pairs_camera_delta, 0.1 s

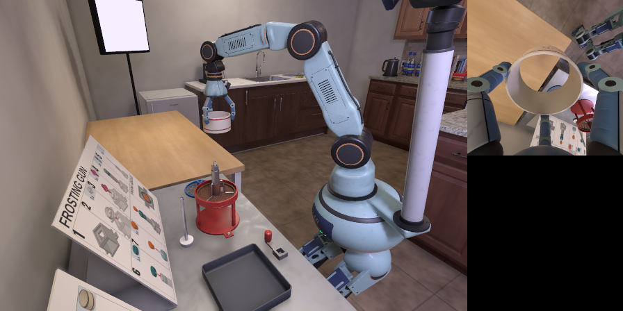R -71 -161 1020, 2 91 42, 46 36 -81, 112, tips 0 -66 147, 55 31 147, -54 31 147. Base. Camera 498, -2 -91 -42

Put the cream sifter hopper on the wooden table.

position x=+0 y=+34 z=+42 rotation rx=+0.4 ry=+0.0 rz=+0.1 grip=-15 thumb thumb_x=+0 thumb_y=+14 thumb_z=+1 index index_x=-17 index_y=-11 index_z=+0 middle middle_x=+18 middle_y=-11 middle_z=+0 | base forward=+0 left=+0 turn_left=+0.0
